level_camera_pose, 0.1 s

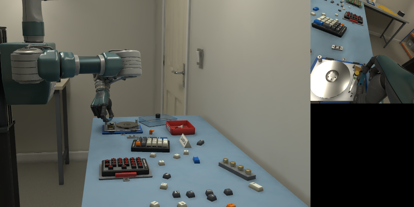R -194 360 1388, 25 97 -5, -20 0 -98, 21, tips 17 22 107, 17 71 108, 6 45 63, -10 43 56, -22 42 51. Base. Camera 1246, 0 20 98, 100 -1 0
R452590597525597495480500402021t500500500i500500500m500500500r500500500l500500500 B500500500

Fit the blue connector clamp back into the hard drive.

R452591597525597495480500402005t500506498i501493497
